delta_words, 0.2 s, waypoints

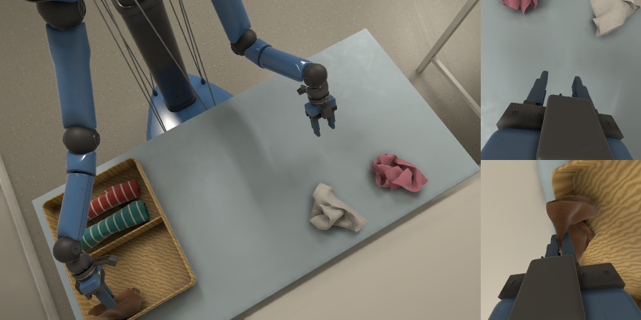R -448 1181 -61, 35 68 -65, -33 73 59, 10. L 245 1216 514, 24 86 -44, -88 0 -48, 50. Base. Camera 1318, -4 95 31, 100 4 0

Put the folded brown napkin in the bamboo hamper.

R left 11 down 13 away 19 tipaway 3 tipleft 2 close 4 L right 0 B500500500
